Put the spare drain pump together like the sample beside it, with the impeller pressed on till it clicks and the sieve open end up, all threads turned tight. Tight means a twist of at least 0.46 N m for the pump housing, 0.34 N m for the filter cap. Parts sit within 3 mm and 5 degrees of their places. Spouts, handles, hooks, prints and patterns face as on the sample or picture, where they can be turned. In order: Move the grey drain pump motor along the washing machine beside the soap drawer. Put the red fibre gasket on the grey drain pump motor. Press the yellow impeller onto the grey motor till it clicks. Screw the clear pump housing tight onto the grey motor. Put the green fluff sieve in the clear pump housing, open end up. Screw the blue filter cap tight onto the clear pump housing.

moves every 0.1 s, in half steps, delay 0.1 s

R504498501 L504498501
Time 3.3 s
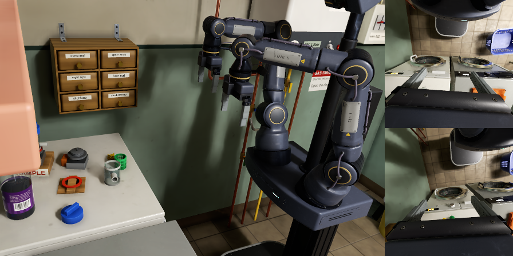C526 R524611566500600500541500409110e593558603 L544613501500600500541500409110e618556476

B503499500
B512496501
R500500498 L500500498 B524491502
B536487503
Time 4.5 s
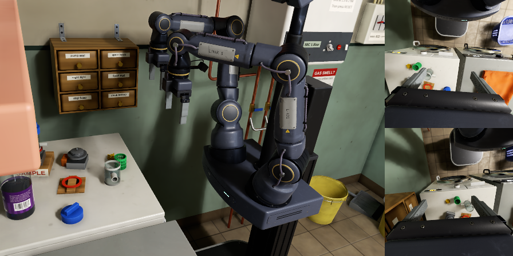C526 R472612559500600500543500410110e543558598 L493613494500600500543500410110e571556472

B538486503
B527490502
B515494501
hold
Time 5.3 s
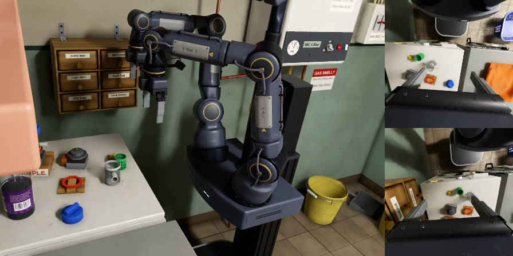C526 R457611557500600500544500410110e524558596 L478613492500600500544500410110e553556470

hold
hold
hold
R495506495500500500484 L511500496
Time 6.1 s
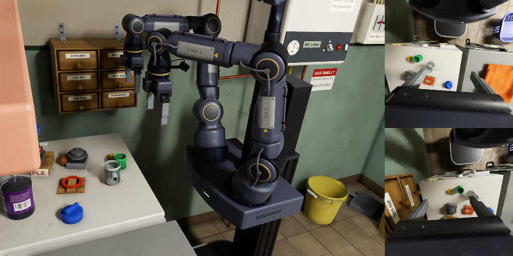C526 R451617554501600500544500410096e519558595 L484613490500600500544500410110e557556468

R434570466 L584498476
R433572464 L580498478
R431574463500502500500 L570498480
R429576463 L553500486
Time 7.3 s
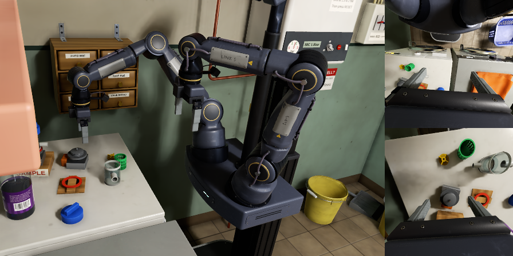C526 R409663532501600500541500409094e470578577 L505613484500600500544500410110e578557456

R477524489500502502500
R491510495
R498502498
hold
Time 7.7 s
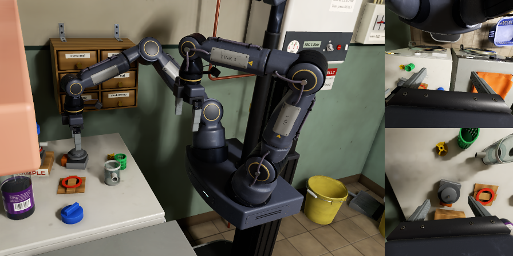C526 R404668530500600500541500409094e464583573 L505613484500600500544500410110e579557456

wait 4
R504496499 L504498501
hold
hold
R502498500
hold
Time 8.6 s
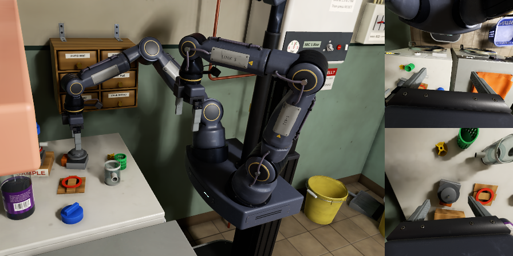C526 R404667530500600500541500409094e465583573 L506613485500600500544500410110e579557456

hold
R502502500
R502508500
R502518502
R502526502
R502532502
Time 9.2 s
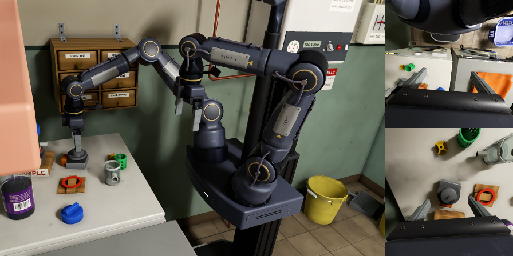C526 R404670530500600500541500409094e464584573 L506613485500600500544500410110e579557456

R502534500e487516504
R502534500
R502532500
R502528500
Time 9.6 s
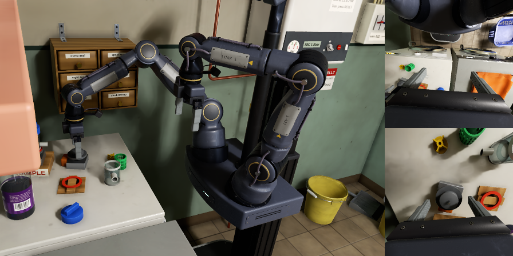C526 R404678530500600500541500409094e462586573 L506613485500600500544500410110e579556456

R502524500
R502516500
R502508500
R502502500
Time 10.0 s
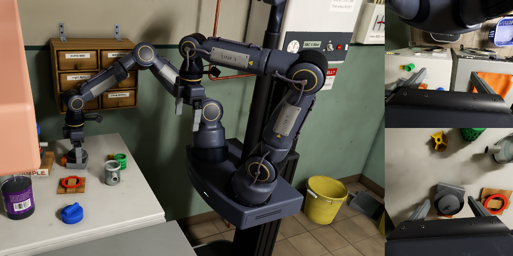C526 R404682530500600500541500409094e460588573 L506613485500600500544500410110e579557456

R502500500
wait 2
R502498500500500500460
R502498500500500500460
R502498500500500500460
hold
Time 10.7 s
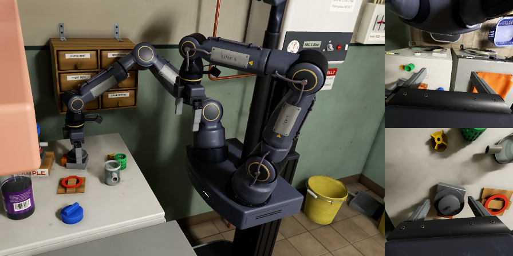C526 R404683530500600500541500409090e460589573 L506613485500600500544500410110e579557456

R502498498500500502460
R502498498500500502460
R502498500500500500490
R502498500500500500490
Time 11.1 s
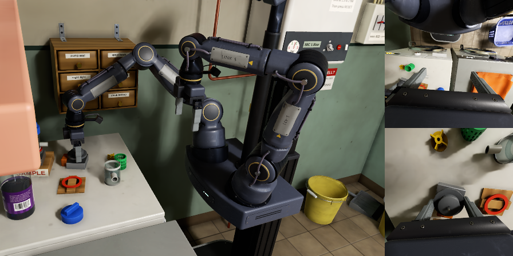C526 R404683530500600500541500409071e460589573 L506613485500600500544500410110e579556456

R502494500500500502490
R502486498
R507472493
R514450486
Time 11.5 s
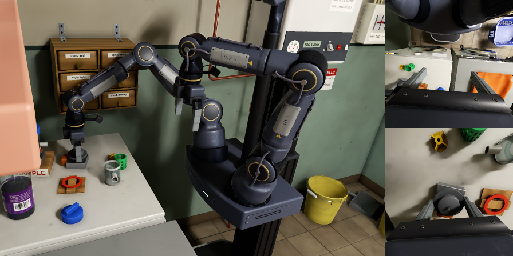C526 R404681530500600500541500409071e461588573 L505613485500600500544500410110e579557456

R526434474
R540416460500498500500
R550412447
R557412442
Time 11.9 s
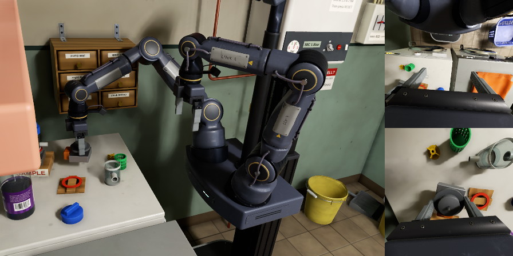C526 R410669524500600500541500409071e465582572 L506613485500600500544500410110e579557456

R562424436
R569438431
R574456426500498500500
R577472420
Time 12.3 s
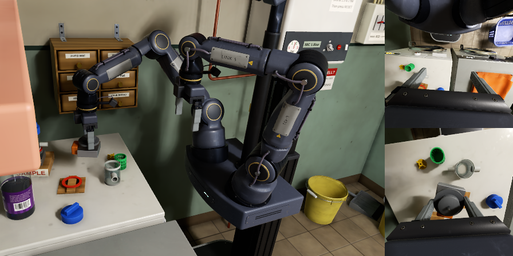C526 R423656511500600500541500409071e472575568 L506613485500600500544500410110e579557456

R579488419e509494467
R579502419500498502500
R576518424
R571534430 L504498501
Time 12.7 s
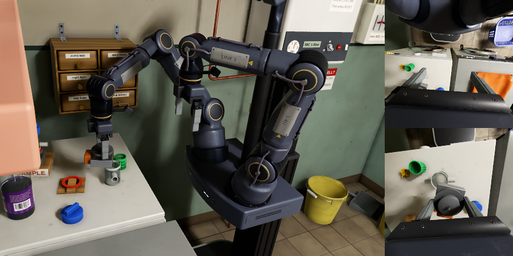C526 R439655494500600501543501410071e475573561 L506613484500600500544500410110e579557456

R566550435498498500500
R561562440
R554564447
R545558456
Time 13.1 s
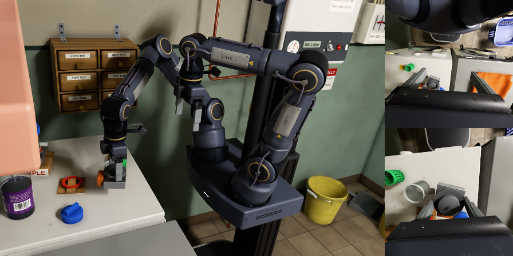C526 R453667481500600500544500410071e475575551 L506613484500600500544500410110e579557456

R533544467
R519526483
R511510494
hold
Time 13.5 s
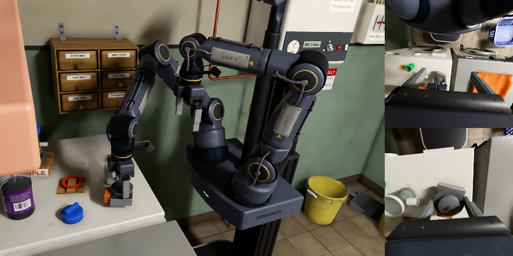C526 R458677475500600500544500410071e474579542 L506613484500600500544500410110e579557456

R502494500
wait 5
R500494502
hold
hold
R502494502
hold
hold
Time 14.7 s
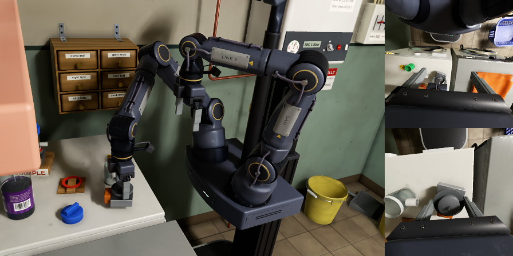C526 R458677475500600500544500410071e474579542 L506613484500600500544500410110e579557456

hold
R502496500
R502498500
R502502502
R502508502
R502512502
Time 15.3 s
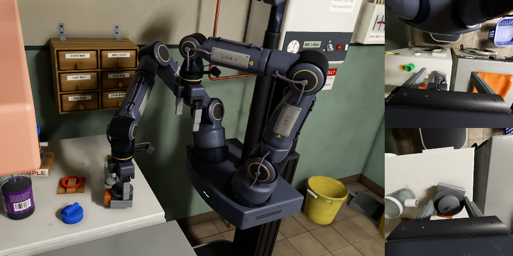C526 R459678475500600500544500410071e474580541 L506613484500600500544500410110e579557456

R502512502
R502512502
R502508500
R502502500
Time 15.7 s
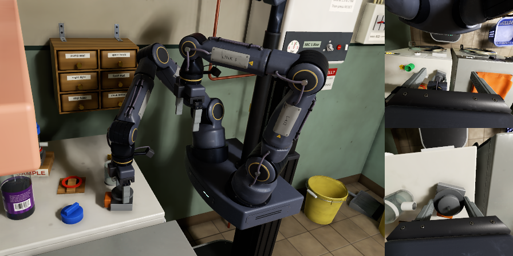C526 R459682475500600500544500410071e473581540 L506613484500600500544500410110e579557456

hold
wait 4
R502500502500500500519
hold
hold
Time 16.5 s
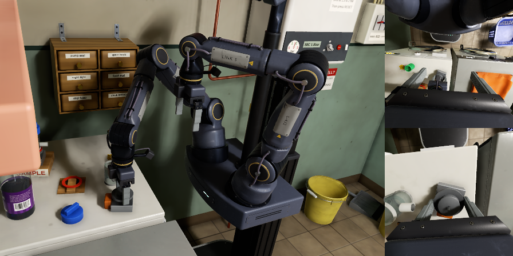C526 R459683475500600500544500410073e473582540 L506613484500600500544500410110e579557456

hold
hold
hold
R500494500
R500488500
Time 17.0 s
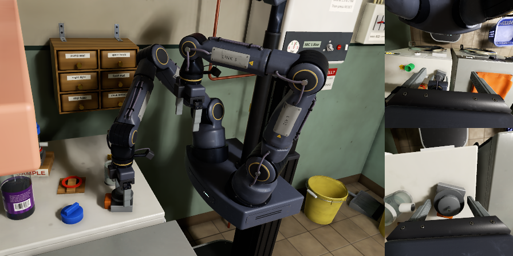C526 R459683475500600500544500410090e473582540 L506613484500600500544500410110e579557456

R495474503500494500500
R487460508500488500500
R467452515500474500500
R448454527500456500500e480504539
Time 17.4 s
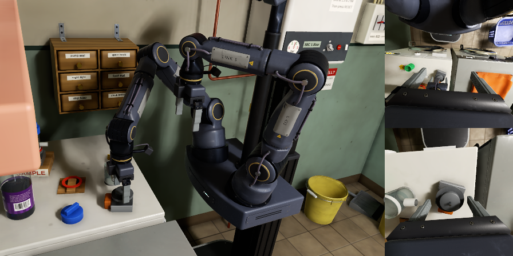C526 R457678476500600500547500412090e473580542 L506613484500600500544500410110e579557456

R426464535500440500500e469516546
R409478543500426500500
R400490546500418500500
R396496547500414500500
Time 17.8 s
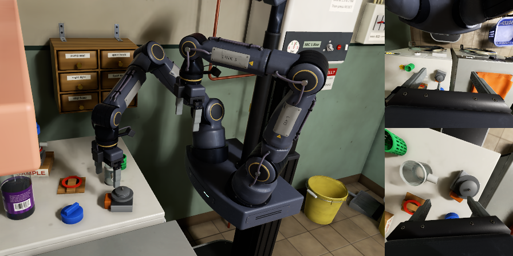C526 R442671482500600500578500438090e468583550 L506613484500600500544500410110e579557456

R400504546500416502500
R402516544500420502500
R417530538500432500500
R437542531500446500500
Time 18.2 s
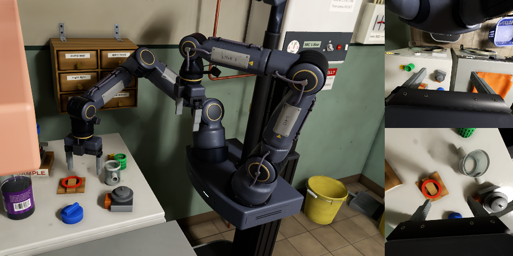C526 R421672491500600500600500492090e459591556 L506613484500600500544500410110e579557456

R459542518500464502500
R476536511500478502500
R491522505500490502500
R497510504
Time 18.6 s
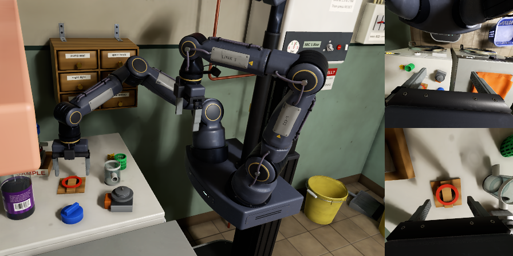C526 R411680495500600500598500521090e454599557 L506613484500600500544500410110e579557456

hold
R502498500500500500500
hold
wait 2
R502502500
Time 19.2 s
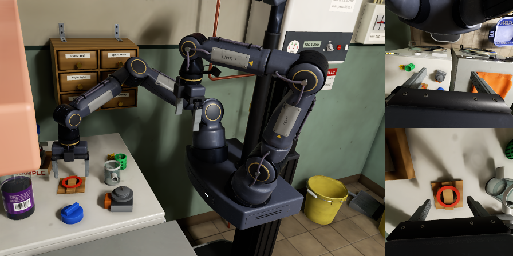C526 R410682496500600500597500523090e454600557 L506613484500600500544500410110e579557456

R502506500
R500514500
R500520500
R500522500
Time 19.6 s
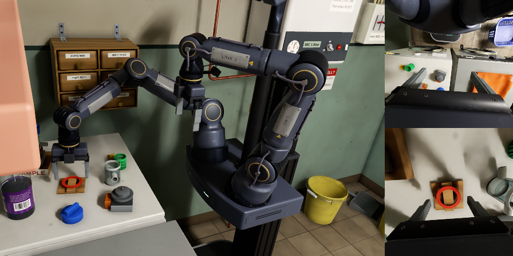C526 R410684496500600500597500523090e454601556 L506613484500600500544500410110e579557456

R502522500
R502516500
R502508500
R502502500
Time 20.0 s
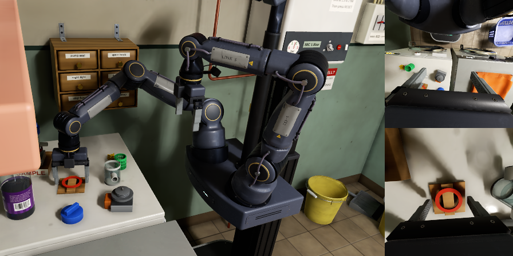C526 R410688495500600500597500523090e453603556 L506613484500600500544500410110e579557456

hold
hold
hold
R502498502500500500475
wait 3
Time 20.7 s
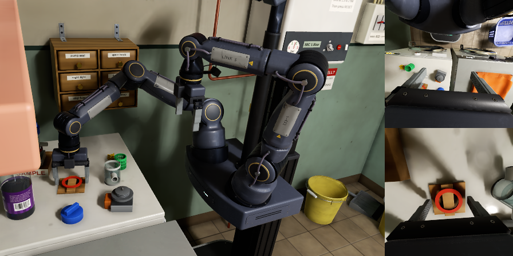C526 R410688496500600500597500523090e453603556 L506613484500600500544500410110e579557456

hold
hold
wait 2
R502494500
R502488500
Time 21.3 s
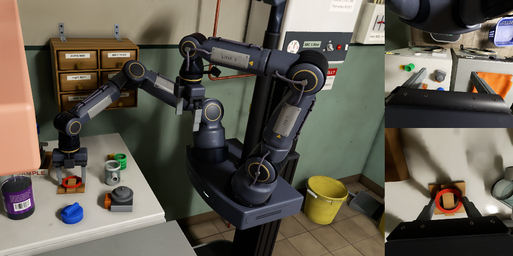C526 R410688496500600500597500523067e453603556 L506613484500600500544500410110e579557456

R509476495e501494504
R522462491
R539450484
R558444476
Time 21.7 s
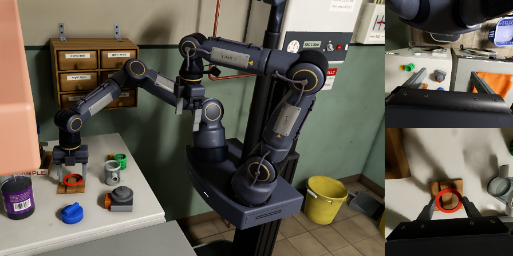C526 R413683494500600500597500522067e455599557 L506613484500600500544500410110e579556456

R575442469
R588446463
R593456461
R597466458
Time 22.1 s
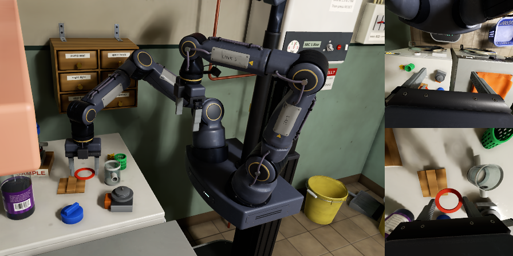C526 R428672488500600500597500523067e461589556 L506613484500600500544500410110e579556456

R599476458
R599486458
R593496461e518488476
R580506467
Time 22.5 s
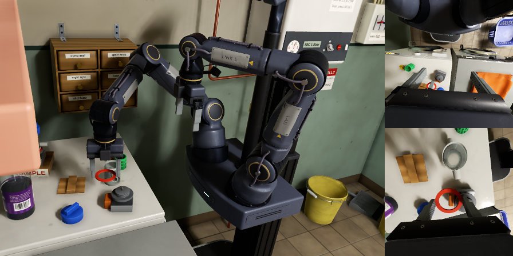C526 R449668479500600500597500522067e466584551 L506613484500600500544500410110e579557456

R556510478
R532510487
R515506494
R506502501
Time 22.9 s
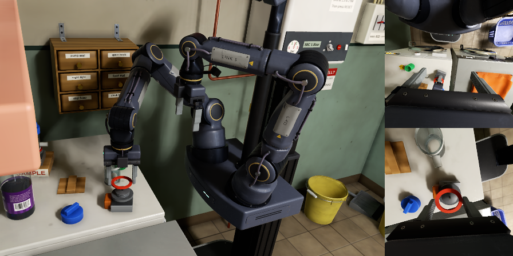C526 R458669475500600500597500523067e467584548 L506613484500600500544500410110e579557456

hold
hold
hold
hold
hold
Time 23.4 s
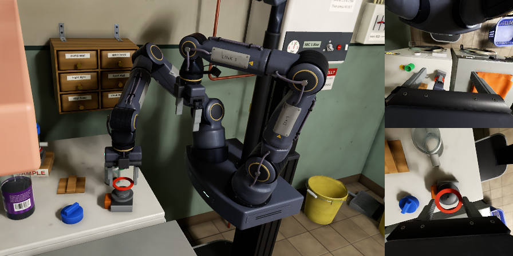C526 R459670475500600500597500523067e467584548 L506613484500600500544500410110e579557456

R500500500
hold
R500504500
R500508502
R500512502
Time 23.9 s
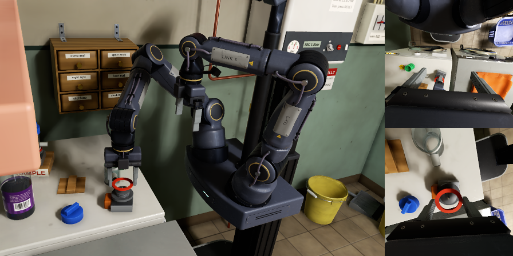C526 R459671475500600500597500523067e467584547 L506613484500600500544500410110e579557456

R500518502
R502522502
R502524502
R502522500
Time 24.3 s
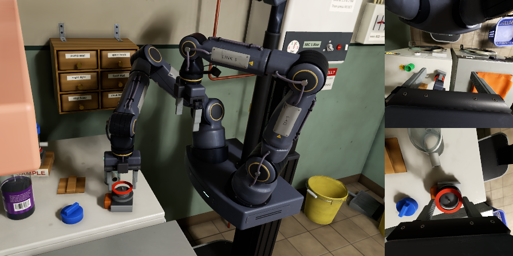C526 R458675475500600500597500523067e466585547 L506613484500600500544500410110e579557456

R502518500
R502514500
R502510502
R502506502
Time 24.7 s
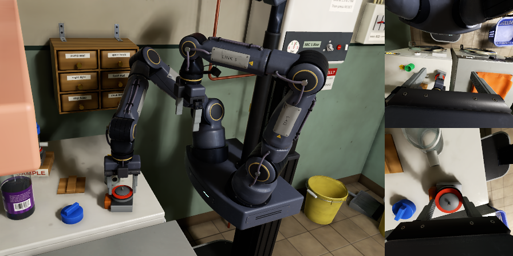C526 R459679475500600500597500523067e465587546 L506613484500600500544500410110e579557456

hold
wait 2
R502498500500500500515
hold
hold
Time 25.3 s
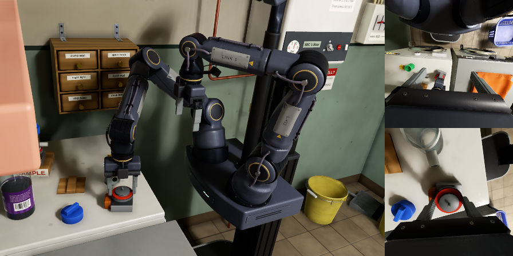C526 R459679475500600500597500523067e465587546 L506613484500600500544500410110e579557456

hold
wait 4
R500496502
R499488506
R495478518500502500500
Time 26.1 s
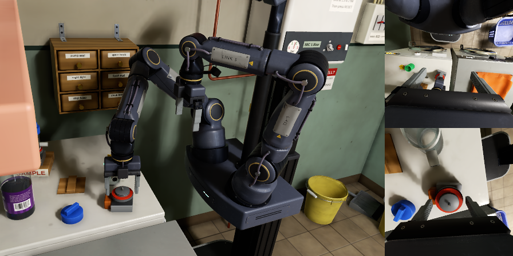C526 R458679475500600500597500523082e465587546 L506613484500600500544500410110e579557456

R493470533500506500500
R486466553500508500500
R479468574500512500500
R473476589500514500500
